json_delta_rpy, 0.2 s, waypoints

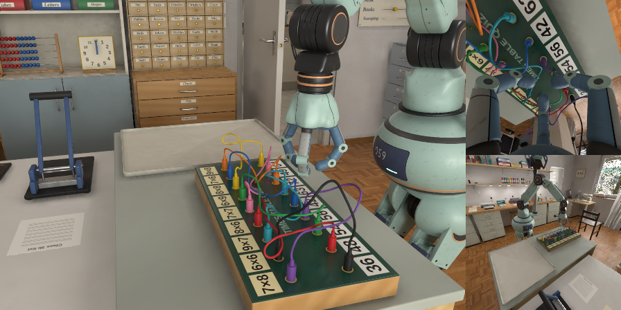R 453 263 143, 0 0 -100, -40 92 0, 28, tips 0 -22 133, 18 10 133, -19 11 132. Base. Camera 758 869 436, -24 -90 -37, -97 26 0

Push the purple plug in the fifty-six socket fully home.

{"arm": {"position": {"x": -1.2, "y": -0.7, "z": -16.0}, "thumb": {"thumb_x": 0.0, "thumb_y": -0.5, "thumb_z": -0.2}, "index": {"index_x": 0.4, "index_y": 0.4, "index_z": 0.0}, "middle": {"middle_x": -0.1, "middle_y": 0.0, "middle_z": 0.0}}, "base": {"forward": 0.0, "left": 0.1, "turn_left": 0.0}}
